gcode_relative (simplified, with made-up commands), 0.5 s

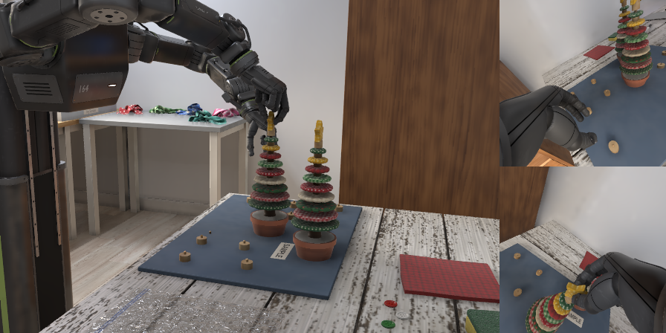R 553 -6 265, 0 13 -99, 100 -1 0, 6, tips 12 28 104, 20 47 105, 8 48 105, -9 36 47, -19 35 43. L 454 230 141, -6 -33 -94, -98 18 0, 26, tips 12 -20 105, 20 -58 106, 5 -59 106, -8 -34 56, -18 -33 50. Base. Camera 843 -1085 409, -29 93 -22, 95 30 1

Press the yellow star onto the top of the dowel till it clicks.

T1 G91 G1 X0.7 Y0.2 Z-7.4 A0.0 B0.0 C0.0 S0.0
T1 M100 (thumb) 1.3 0.4 -0.6
